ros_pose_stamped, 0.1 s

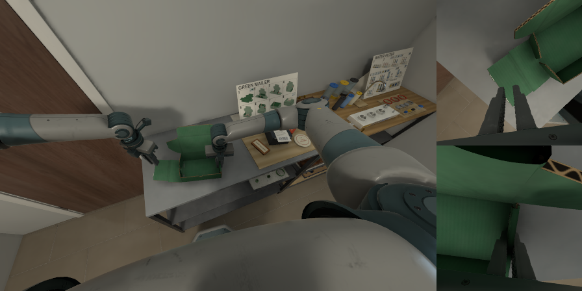R 485 -118 27, 0 -1 -100, -13 -99 1, 9. L 524 192 130, 3 -6 -100, -53 -85 4, 16. Base. Head -14 54. Camera 123 -18 734, 56 -14 -81, -25 -97 0
right_pose: {position: {x: 0.4850, y: -0.1176, z: 0.0271}, orientation: {x: 0.998, y: -0.066, z: 0.000, w: 0.003}}
right_gripper: {position: 0.0087}
left_pose: {position: {x: 0.5241, y: 0.1919, z: 0.1303}, orientation: {x: 0.961, y: -0.273, z: 0.021, w: 0.024}}
left_gripper: {position: 0.0157}
base: {forward: 0.0000, left: 0.0000, turn_left: 0.000}
head: {pan: -0.251, tilt: 0.949}

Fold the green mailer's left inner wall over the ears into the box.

right_pose: {position: {x: 0.4856, y: -0.1160, z: 0.0163}, orientation: {x: 0.998, y: -0.067, z: 0.000, w: -0.002}}
right_gripper: {position: 0.0040}
left_pose: {position: {x: 0.5288, y: 0.2234, z: 0.1321}, orientation: {x: 0.997, y: -0.073, z: 0.001, w: 0.001}}
base: {forward: -0.0001, left: -0.0001, turn_left: 0.000}
